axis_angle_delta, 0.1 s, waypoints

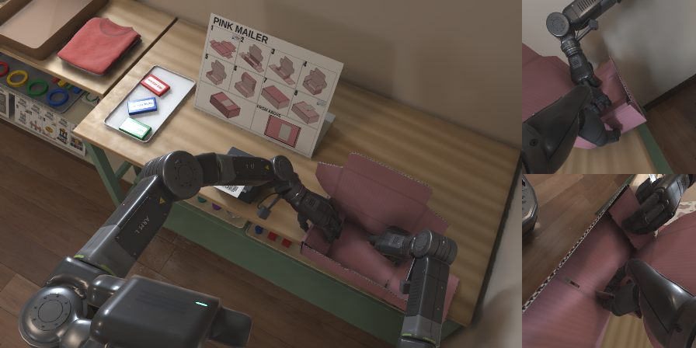R 582 -219 762, 23 -22 -95, 13 97 -20, 24, tips 10 28 125, 20 40 114, 4 94 123, -10 37 103, -28 74 109. L 541 -22 785, 0 -21 -98, 1 98 -21, 53, tips 15 -17 124, 21 -84 126, 4 -86 126, -12 -79 122, -27 -79 110. Base. Camera -14 -135 1924, 48 25 -84, 47 -88 1

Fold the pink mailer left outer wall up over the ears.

right position: -0.6 -0.9 -1.9; rotation: -0.78 0.62 -0.07 3.0; gripper: 1.0; thumb: 0.2 1.6 -0.4; index: 0.1 -0.6 -0.4; middle: 0.3 -0.6 0.3; ring: 0.1 -0.4 -0.3; little: 0.1 -0.1 0.1
left position: 0.2 0.1 -1.0; rotation: 1.00 -0.01 0.01 6.8; gripper: 4.8; thumb: 0.0 -0.2 0.0; index: 0.0 0.5 0.0; middle: 0.0 0.2 0.0; ring: 0.0 0.1 0.0; little: 0.0 -0.2 0.0
base: 0.1 0.0 0.0
